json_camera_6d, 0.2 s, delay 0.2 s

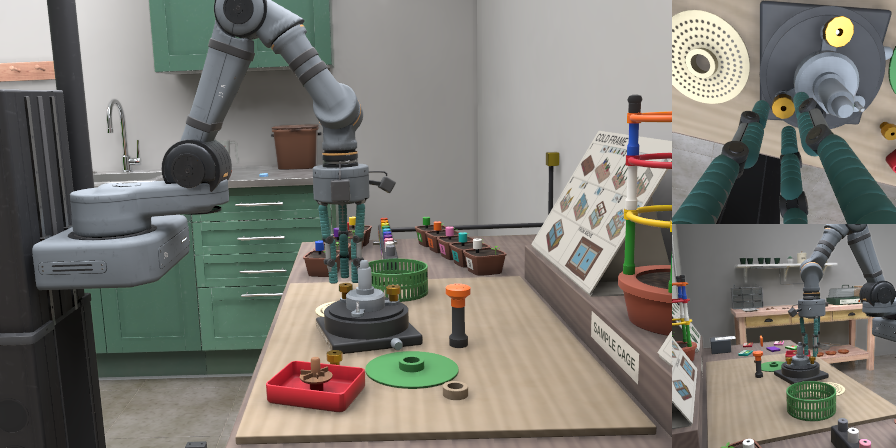R 16 91 1287, 4 98 18, 85 6 -52, 31. Base. Camera 439, -4 -98 -18
{"arm": {"position": [0.016, 0.091, 1.287], "rotation": [0.523, -0.171, 0.835, 0.852, 0.060, -0.521], "gripper": 0.031}, "base": [0.000, 0.000, 0.000]}

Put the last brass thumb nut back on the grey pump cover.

{"arm": {"position": [-0.009, 0.100, 1.237], "rotation": [0.273, -0.180, 0.945, 0.961, 0.008, -0.276], "gripper": 0.031}, "base": [0.000, 0.000, 0.000]}
